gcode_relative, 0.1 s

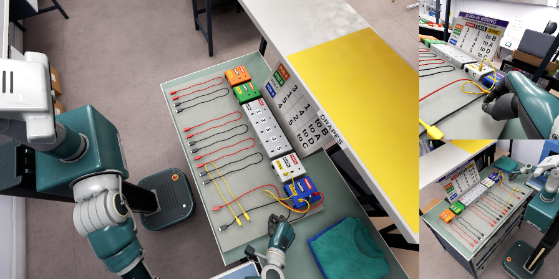R 528 -358 884, 17 52 -84, 85 35 39, 0, tips 15 39 125, 17 50 125, 6 43 69, -10 40 61, -21 40 56. Base. Camera 334 -294 1723, 9 37 -92, 93 -36 -5

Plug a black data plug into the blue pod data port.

G91 G1 X1.2 Y0.3 Z3.2 A-0.1 B0.2 C-0.7 S0.0
M100 (thumb) -0.4 -1.9 0.5
M100 (index) -0.3 1.8 0.0
